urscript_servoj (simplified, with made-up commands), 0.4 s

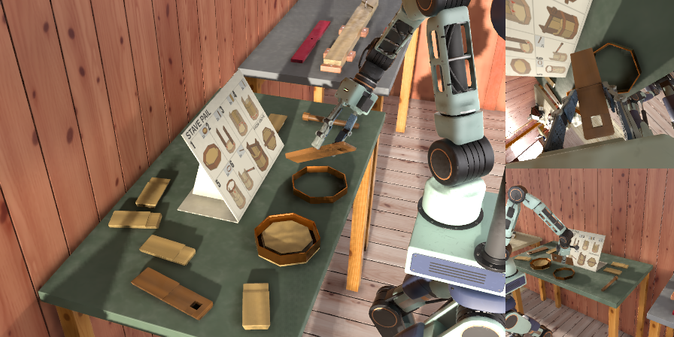R joints 45 18 -7 122 -134 -63 -45, 378 -161 963, 36 52 -77, -47 -62 -63, 57. Torso joints 321. Base. Camera 25 1205 1856, 32 -76 -57, -93 -37 -3
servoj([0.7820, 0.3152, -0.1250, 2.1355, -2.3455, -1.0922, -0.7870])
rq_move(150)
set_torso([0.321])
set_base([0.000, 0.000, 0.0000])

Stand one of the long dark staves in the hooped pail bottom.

servoj([0.6867, 0.2612, -0.1326, 2.1795, -2.3370, -1.1878, -0.3203])
rq_move(168)
